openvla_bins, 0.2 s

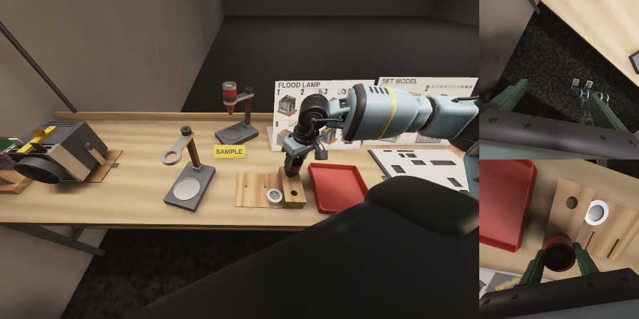R 192 17 565, 1 66 75, -88 36 -30, 50. L -552 109 175, 0 66 75, 92 -29 25, 110. Base. Head -22 48. Camera 1346, 0 -66 -75

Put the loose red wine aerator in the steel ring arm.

128 124 123 128 128 128 94 128 128 128 128 128 128 255 128 128 128 128 128
